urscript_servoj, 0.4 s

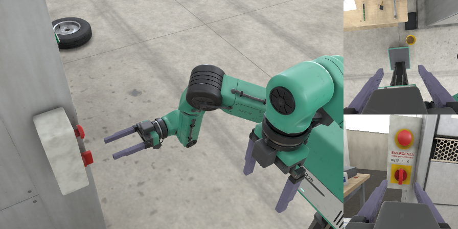R joints 119 31 146 111 140 97 15, 481 -490 1124, 100 0 0, 0 -100 0, 60. L joints 143 7 -84 80 142 -108 84, 327 -54 1378, 0 0 -100, 0 -100 0, 80. Torso joints 878. Camera 648 163 1902, -35 -62 -70, -87 49 1
servoj([2.0802, 0.5365, 2.5561, 1.9304, 2.4411, 1.6911, 0.2676]) # right
rq_move(64) # right
servoj([2.4921, 0.1287, -1.4720, 1.3897, 2.4726, -1.8770, 1.4590]) # left
rq_move(0) # left
set_torso([0.878])

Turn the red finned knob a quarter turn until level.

servoj([2.0048, 0.4728, 2.5566, 1.8874, 2.5229, 1.7146, 0.3408]) # right
rq_move(159) # right
servoj([2.4911, 0.1282, -1.4724, 1.3859, 2.4715, -1.8789, 1.4565]) # left
